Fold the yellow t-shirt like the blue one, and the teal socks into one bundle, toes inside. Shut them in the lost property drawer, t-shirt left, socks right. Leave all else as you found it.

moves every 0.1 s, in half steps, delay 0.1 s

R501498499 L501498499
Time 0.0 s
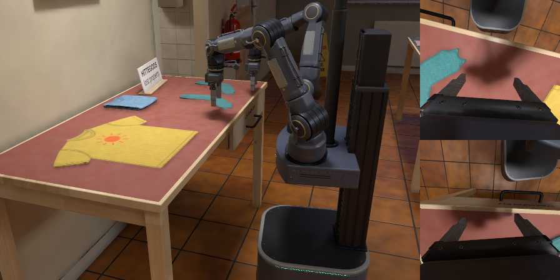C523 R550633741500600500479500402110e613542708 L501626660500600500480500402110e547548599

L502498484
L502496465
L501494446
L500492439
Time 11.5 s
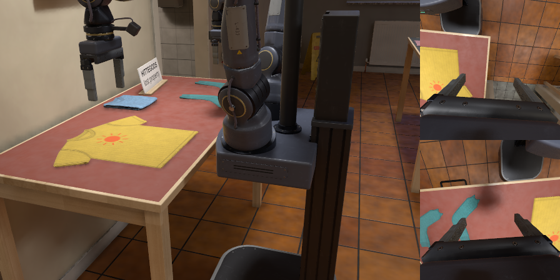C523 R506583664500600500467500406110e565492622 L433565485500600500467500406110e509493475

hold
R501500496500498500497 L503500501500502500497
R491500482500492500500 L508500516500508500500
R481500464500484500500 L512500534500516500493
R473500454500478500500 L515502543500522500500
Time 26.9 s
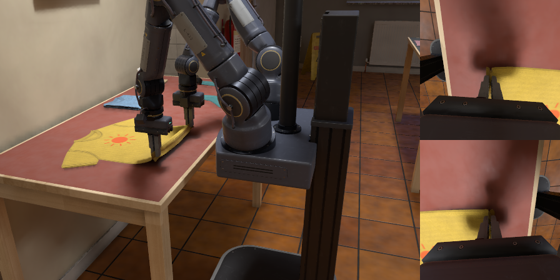C523 R475630605499600500594500466004e511508636 L451630539499600501406499533005e473501509

R509454497503500508500 L509454497503500508500
R511452496503500509500 L511452496503500508500
R513450495503500509500 L513450495503500509500
R515448495503500509500 L513448493503500509500
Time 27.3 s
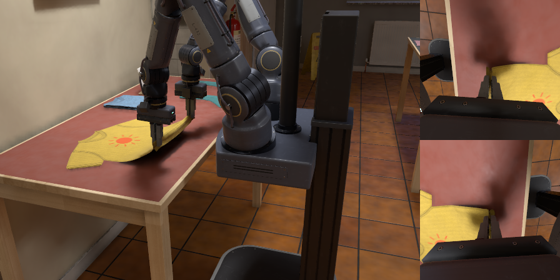C523 R477621605494600502594506466004e522502634 L453621539494600502406494533005e483496502

R515448495503500509500 L514448493503500509500
R515446495504500511500 L517446494503500509500
R517444494506500511500 L517444494504500511500
R517444494503500509500 L517444494504500511500
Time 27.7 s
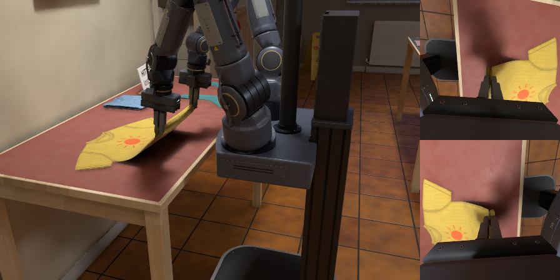C523 R480610604486599505593515466004e536496631 L456610538487599505407486533005e495492491

R515444495503500509500 L515444495503500509500
R515444495503500509500 L517444494503500508500
R517442494503500509500 L517440494503500509500
R519440493503500509500 L519440493503500509500
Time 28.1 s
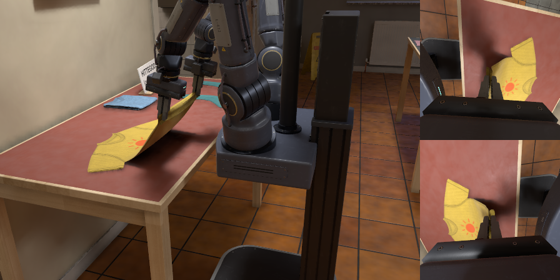C523 R483598602479598507592522467004e552493628 L459598536480598508408478533005e506492479

R519440493503500509500 L519442493503500509500
R519442493503500509500 L519444493503500509500
R517442494505500509500 L517440494503500509500
R517442494505500509500 L517440494503500509500
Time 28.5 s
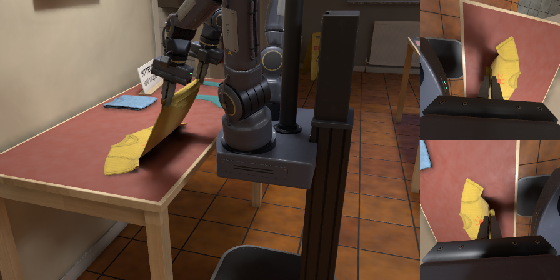C523 R487585601472596510590529467004e568493624 L463585535473596510410471532005e515496467

R515442495503500509500 L515442495503500509500
R515442495503500509500 L515442495501500510500
R515444495503500508500 L513444495501500510500
R511444496503500508500 L513446495503500508500
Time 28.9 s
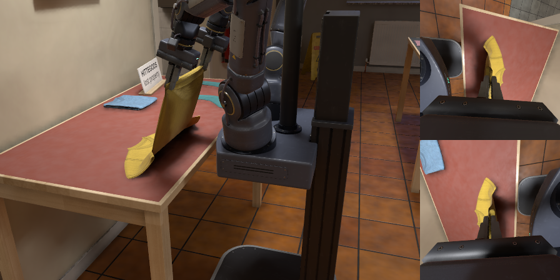C523 R490573600466593512588536468004e580496622 L466573534466593512412464531005e521500458

R511444496503500508500 L511444496503500508500
R511448496503500508500 L511448496503500508500
R510448499503500508500 L510448499503500508500
R508452499502500506500 L510450499502500506500e500512483
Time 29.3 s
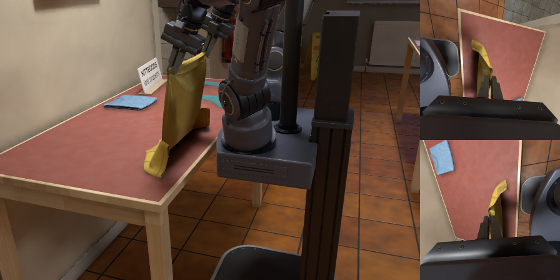C523 R492560599460591514585542469004e587499621 L469560533460591514415458531005e524504453

R508452497502500506500 L508452497502500506500
R508454497502500506500 L506454498502500506500
R508456497502500506500 L506456498502500506500
R506460498502500506500 L508460497502500506500
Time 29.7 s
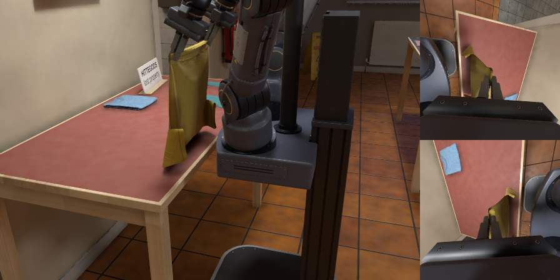C523 R494552598457589515584546470004e591501620 L470552533457589515416454530005e524506451

R506462498504500505500 L506462498502500506500
R504464499504500505500 L504464499502500506500
R504470499501500504500 L504470499
R503482501 L502482499501500502500
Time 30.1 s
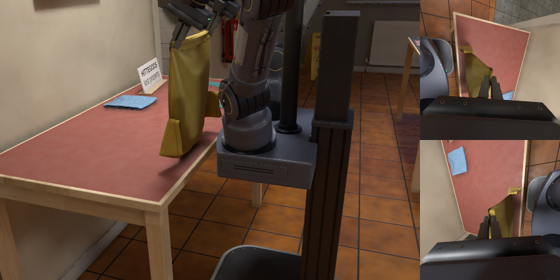C523 R495544598454587517582549471004e593502620 L471544532454587517418451529005e525507450

R501492502501500502500
L500498500
hold
hold
